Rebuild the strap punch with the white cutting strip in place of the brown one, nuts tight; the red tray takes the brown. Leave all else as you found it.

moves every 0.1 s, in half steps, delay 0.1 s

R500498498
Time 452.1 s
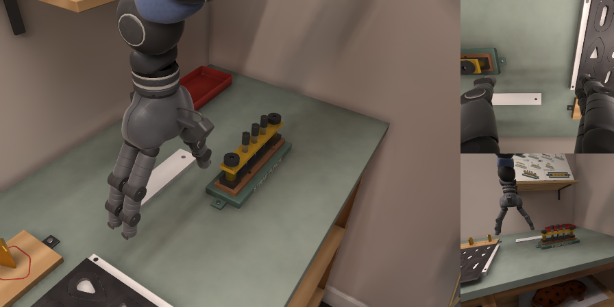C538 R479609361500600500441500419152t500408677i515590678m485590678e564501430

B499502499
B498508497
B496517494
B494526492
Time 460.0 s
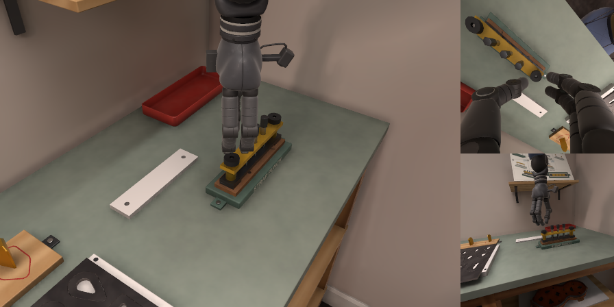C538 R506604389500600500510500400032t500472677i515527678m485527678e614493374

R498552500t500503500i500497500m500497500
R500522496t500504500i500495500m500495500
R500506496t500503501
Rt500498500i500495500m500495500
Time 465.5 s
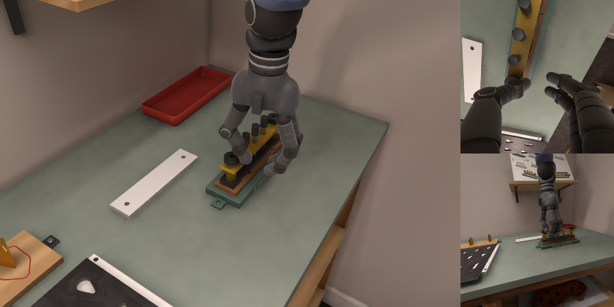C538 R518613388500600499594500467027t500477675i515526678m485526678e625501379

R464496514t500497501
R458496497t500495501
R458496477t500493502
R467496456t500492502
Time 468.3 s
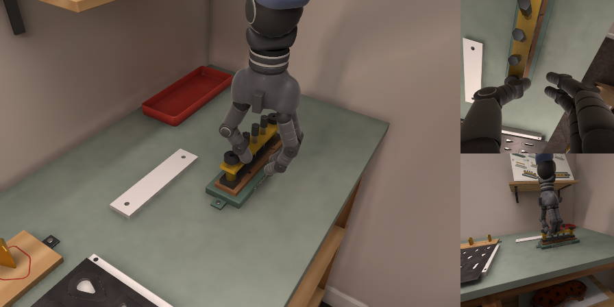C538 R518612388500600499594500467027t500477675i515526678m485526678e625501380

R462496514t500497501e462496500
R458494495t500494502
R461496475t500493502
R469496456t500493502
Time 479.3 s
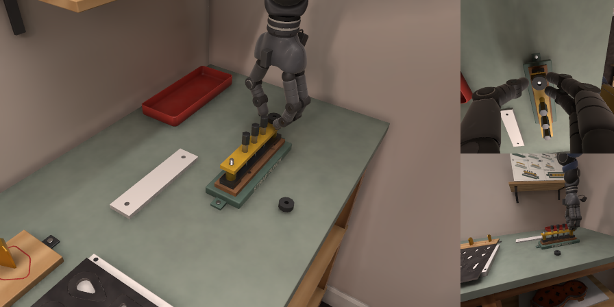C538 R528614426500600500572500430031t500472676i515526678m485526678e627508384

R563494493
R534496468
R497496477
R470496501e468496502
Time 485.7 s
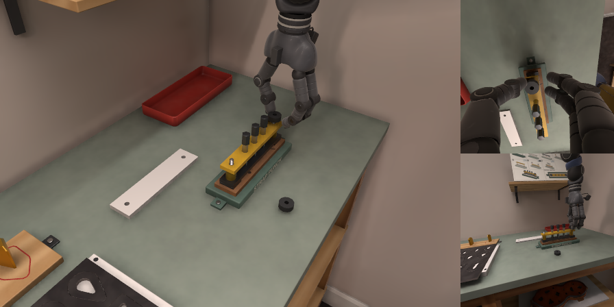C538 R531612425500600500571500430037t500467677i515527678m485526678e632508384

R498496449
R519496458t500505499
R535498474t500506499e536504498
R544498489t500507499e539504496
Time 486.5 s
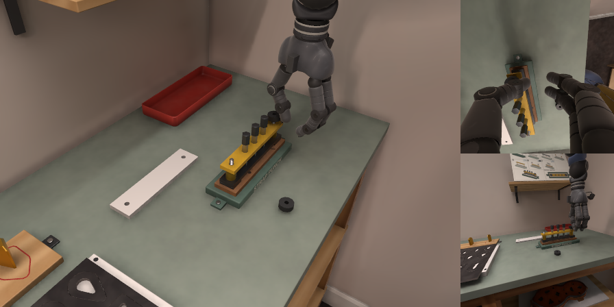C538 R539612419500600500572500430029t500475676i515527678m485526678e641508383

R480496532t500496501
R466496520
R458496501t500496501
R455496487t500503500i500495499m500496500
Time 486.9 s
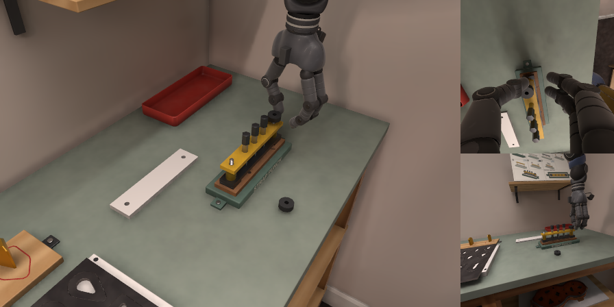C538 R535612426500600500571500430033t500472677i515527678m485526678e636508384

R463500490t500501499i500494499
R476504501t500502499m500496500
R489502507i500495500m500496500
Rt500504500i500499500m500499500
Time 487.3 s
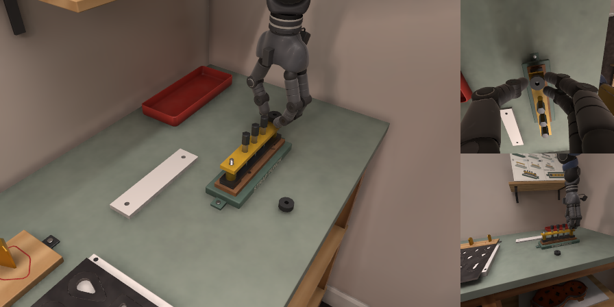C538 R528613426500600500572500430029t500471676i515522678m485522678e629508384

Rt500514496i500493497m500493497
Rt500524491i500485494m500485494
Rt500528487i500480491m500479491
Rt500523489
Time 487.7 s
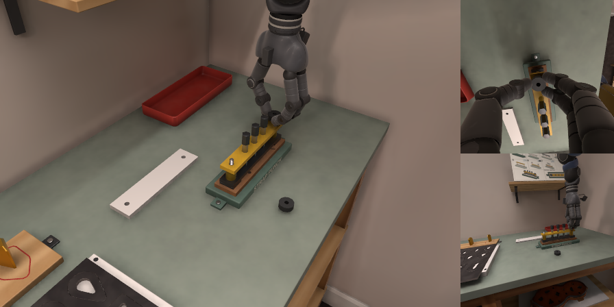C538 R528613426500600500572500430017t500480674i515518676m485519676e628508385

R498498498500478500500t500523490i500479492m500479492e491484489
R498498496500438500500
R499494494500424500500e490474483
R500490496500452500500
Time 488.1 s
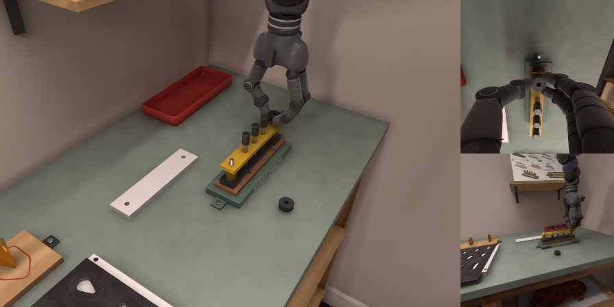C538 R528613426500600500588500453015t500480674i515518677m485518677e627505382

R500488498
hold
hold
hold
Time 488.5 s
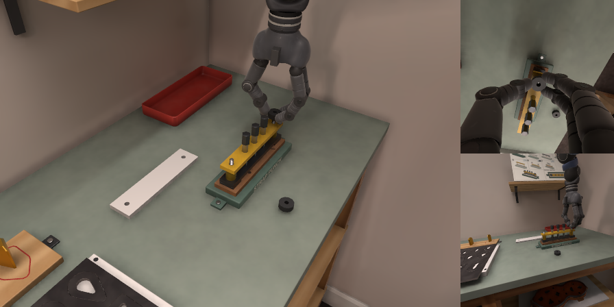C538 R528612426500600500594500465015t500480674i515518677m485518677e626502381

R500478496
R505464492
R524472481500506500500
R550496469500512500500
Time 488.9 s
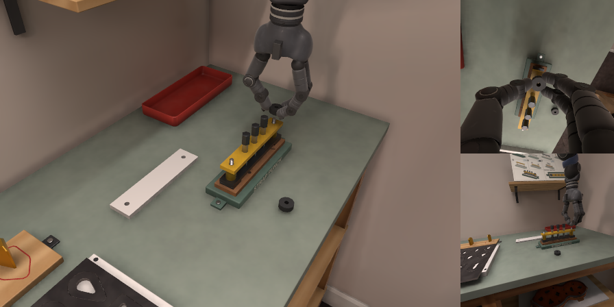C538 R529608425500600500593500464015t500480674i515518677m485518677e627501380

R567526463500516500500
R571550462500516500500t500522490i500481492m500481492e577534511
R569562459500516500500e573538510
R565564461500516500500
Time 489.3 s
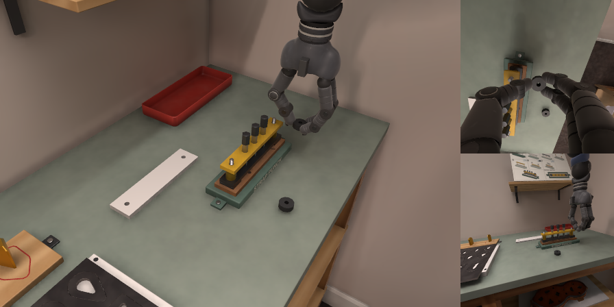C538 R543615418500600500589500454015t500480674i515518677m485518677e642505380

R550566467500514500500
R535568478
R517554488498504498500
R507534495t500517493i500485494m500485494e504532519
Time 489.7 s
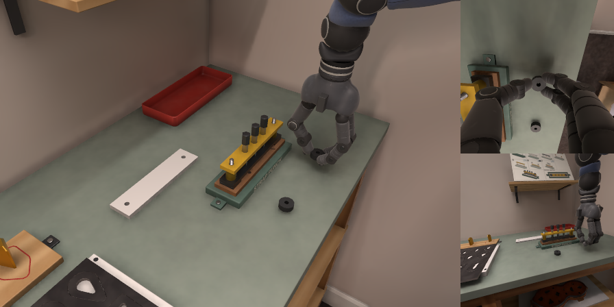C538 R552630412500600500585501447015t500480674i515518677m485518677e653513383

R498512496500500500500t500506498i500495498m500495498e503522512
Rt500499500i500501500m500501500e503512506
Rt500498500i500502500m500502500
R500496498t500497500i500503500m500503500
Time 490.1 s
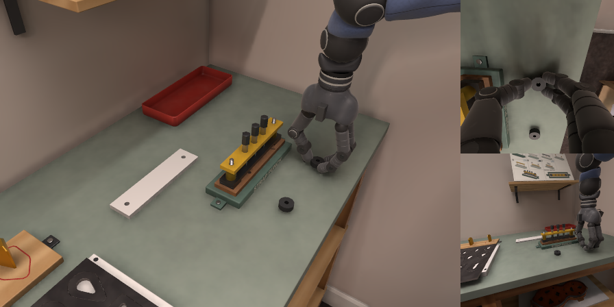C538 R552633412500600500585500447019t500478675i515519677m485519677e654517385

Ri500503500m500503500
Rt500498500
hold
Rt500498500i500504500m500503500
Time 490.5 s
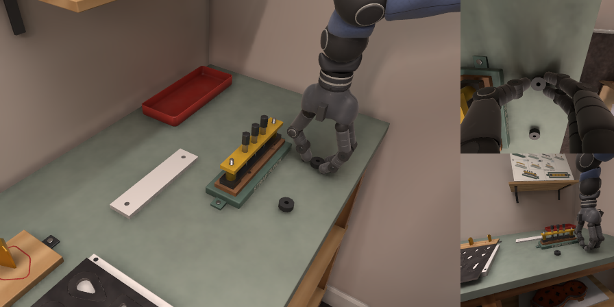C538 R552633412500600500585500447025t500475675i515522677m485523677e654517385

Rt500497501i500504501m500504501
Ri500504501
hold
Rt500498501
R500492498i500501500m500501500
R500474498
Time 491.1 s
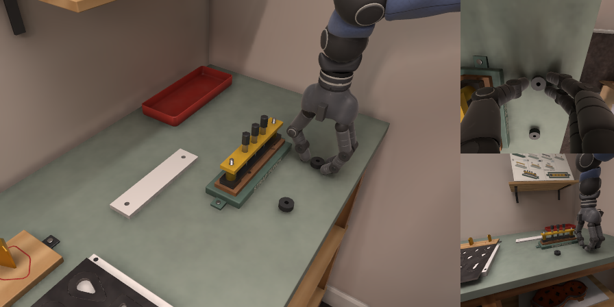C538 R552633412500600500585500447031t500473676i515526678m485526678e654517385

R498450496
R494420495
R488400497t500498500i500502500m500502500e491456475
R460402494500500498500
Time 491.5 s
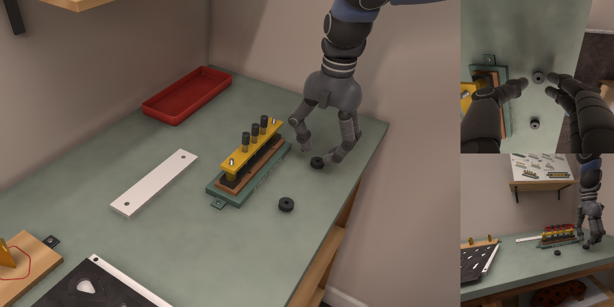C538 R552624412500600500585500447033t500472676i515527678m485527678e655514382

R433414488t500496500i500504500m500504500
R411434486498500496500
R403442485t500496500i500504500m500504500e400460491
R401446485498500498500t500498500e401464489
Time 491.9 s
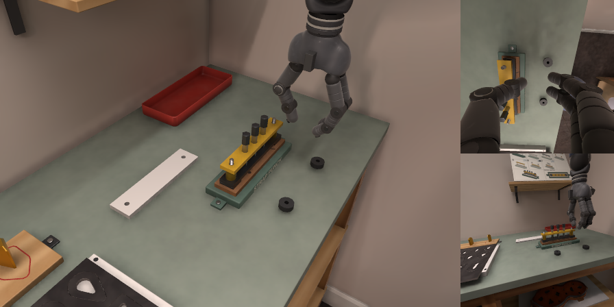C538 R540606411501600500585499447039t500468676i515530678m485530678e643503378

R405454483t500498500i500503500m500503500e406472491
R421496485e423496505
R441544489500500500500t500499500i500501500m500501500
R470580495
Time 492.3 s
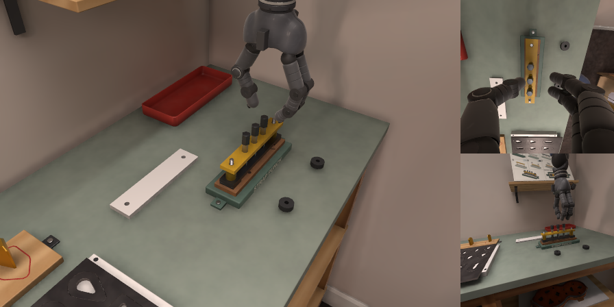C538 R521598408502600499585497447045t500466676i515533678m485533678e623496376

R490588499
R502572496
R500546496t500504500i500496500m500496500e500526518
R500520496t500512500i500488500m500488500
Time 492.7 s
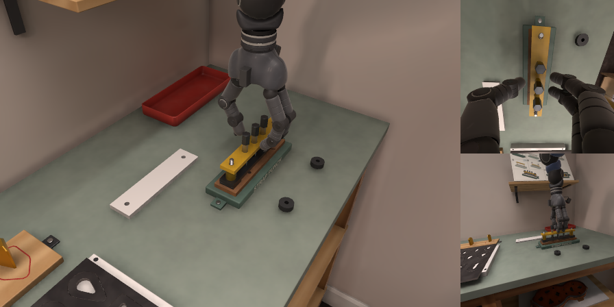C538 R517616408503600498585497447046t500465676i515534678m485534678e619505383

R498506496i500488500
R500500496t500512500i500488500m500488500
Rt500501499i500499499m500499499
Rt500512494i500491496m500491496
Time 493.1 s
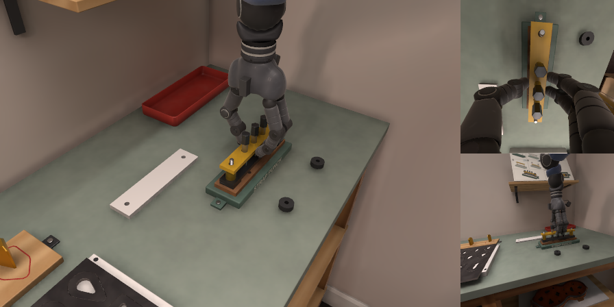C538 R517618407502600499585497447028t500474677i515525679m485525679e619506383

Rt500523488i500483492m500483492
Rt500528486i500479491m500479491
Rt500527488
Rt500528488i500477492m500478492
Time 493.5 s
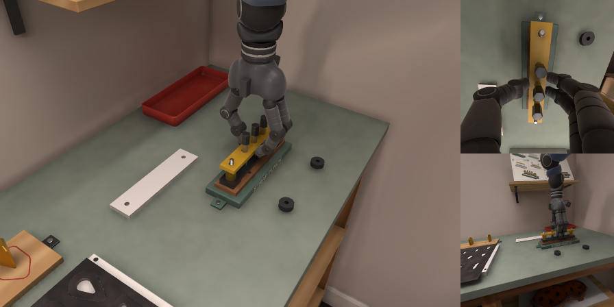C538 R517619408502600499585497447026t500476675i515524677m485524677e619506383

Rt500527488
hold
hold
hold
R500494498
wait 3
R498480498
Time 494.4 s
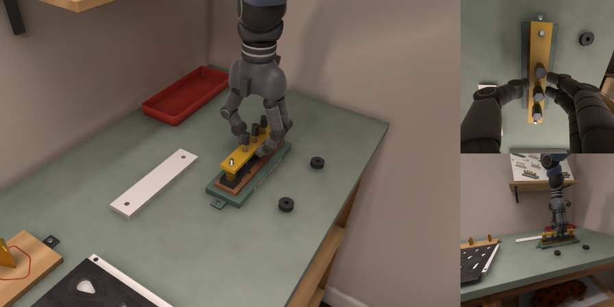C538 R517619408502600499585497447026t500476675i515524678m485524677e619506383

R498466498
R498456496
R500454496
R500462498
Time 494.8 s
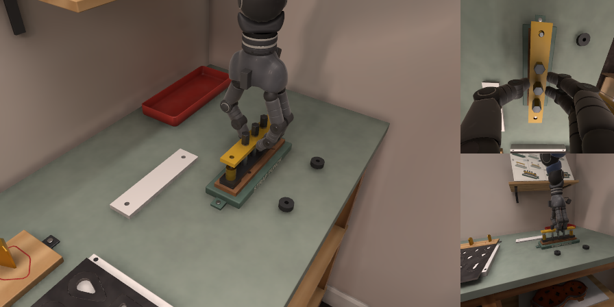C538 R517614408502600499585497447026t500476675i515524678m485524677e619504382

R500470498
R498478498
hold
hold
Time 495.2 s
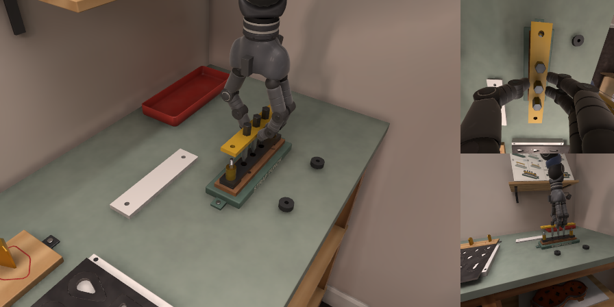C538 R517609408502600499585497447026t500476675i515524678m485524677e620502380

hold
R500494496
hold
R500496496
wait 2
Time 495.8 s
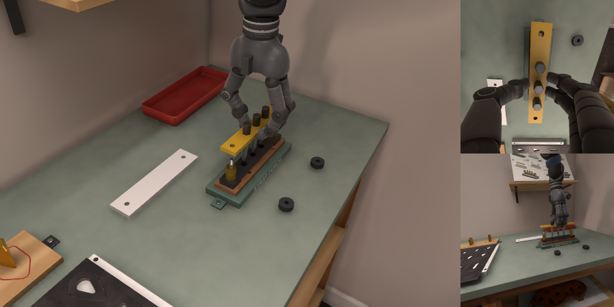C538 R517608408502600499585497447026t500476675i515524678m485524677e620502380

hold
R517488488
R539486478e535496496
R566496467500500498500e561500497
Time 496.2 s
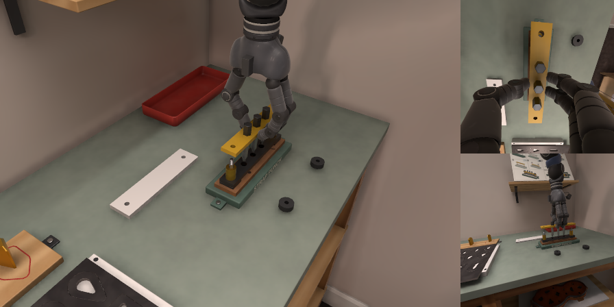C538 R518609407502600499585497447026t500476675i515524678m485524677e621502380

R585514457e578512501
R594530456498500498500e586524506
R587536460e578530507
R560544471e551530510
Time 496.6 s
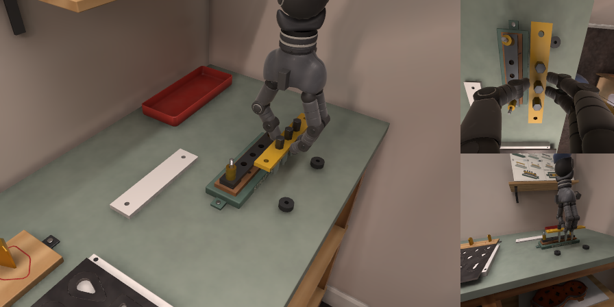C538 R534612400503600499585497447026t500476675i515524678m485524677e637503380

R528548483500500498500
R505548491
R498546496
R500544498
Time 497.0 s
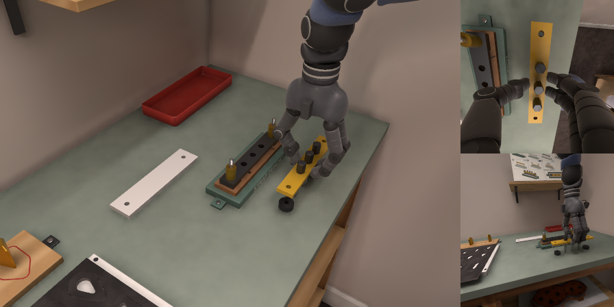C538 R542623396504600499585496447026t500476675i515524678m485524677e644509382

R502540498t500520492i500482493m500483494
R500522496t500507498i500494498m500494498
R500504496t500499500i500501500m500501500
Rt500498500i500502500m500502500
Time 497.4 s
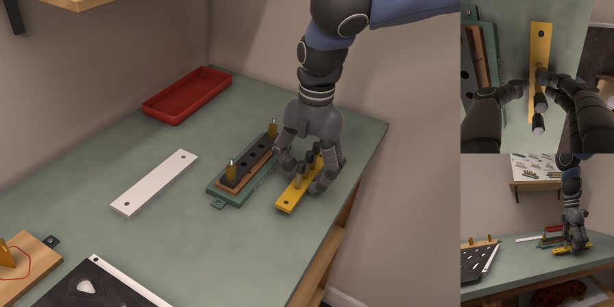C538 R543632396504600498585496447026t500476675i515524678m485525677e643513386

Rt500497500i500503500m500503500
Rt500497500i500504500m500504500
Rt500494500i500505500m500505500
hold
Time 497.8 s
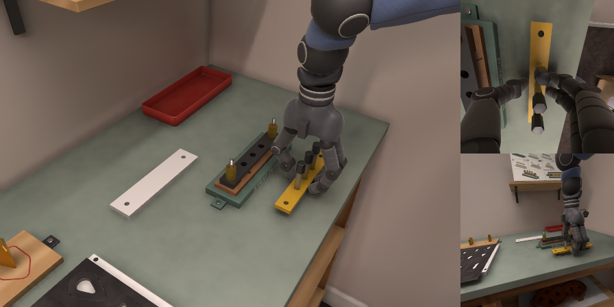C538 R543631396504600498585496447033t500472676i515528678m485528678e643513386

Rt500496501
hold
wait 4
R498496498
R498496500
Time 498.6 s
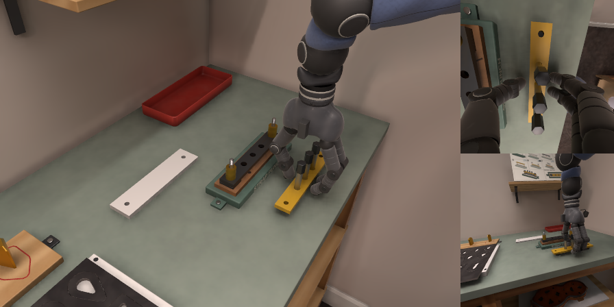C538 R543631396504600498585496447043t500467677i515532678m485532678e643513386

hold
hold
hold
R500478496e503490492
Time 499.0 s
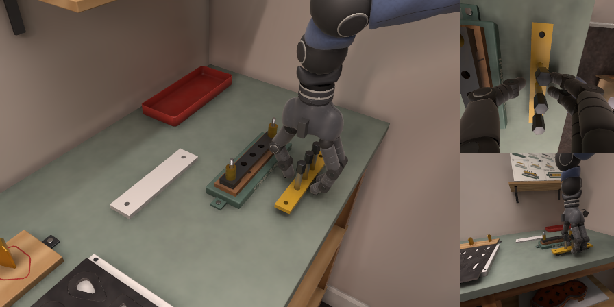C538 R543631396504600498585496447043t500467677i515532678m485532678e643513386

R500456496e506480487
R498428496e508470479
R498412500t500501500e507466475
R495402508e501462472
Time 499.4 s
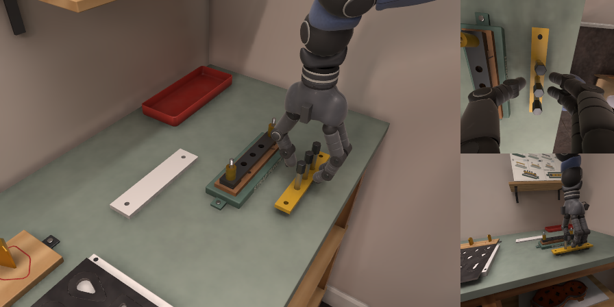C538 R542621396504600499585496447043t500467677i515532678m485532678e644509383

R488408519t500503500i500497500m500497500e491464477
R475438547500500500500t500507498i500495499m500495499e471476491
R462470572t500503500i500497500m500498500e453492505
R456492588502500502500t500503500i500496500m500496500e442504514
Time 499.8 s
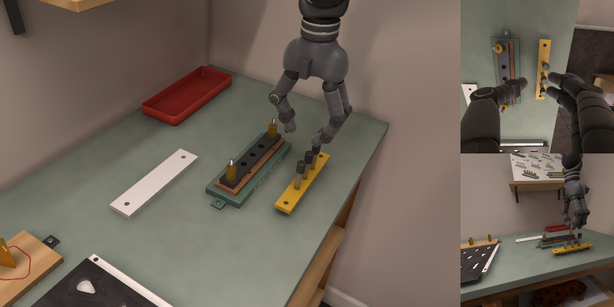C538 R539605403503600498585496447035t500471676i515529678m485529677e642501378

R454502587t500503500i500497500m500498500e442508516
R459516582t500513496i500490497m500490498e443516520
R464530572t500503500i500497500m500496500e449526524
R477554546504500502500i500499500m500500501e469536529
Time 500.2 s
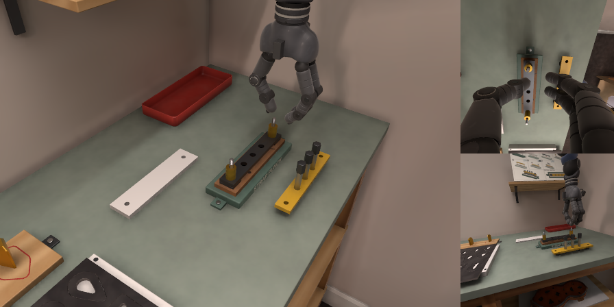C538 R530607421502600498585497447022t500478674i515523677m485524677e630502380

R490568519t500508498i500493499m500494499e491538529
R500560502t500498501i500501501m500500501e501534524
R500540498t500505499i500496499m500496499e502526516
R500522496t500498502i500500501m500500501
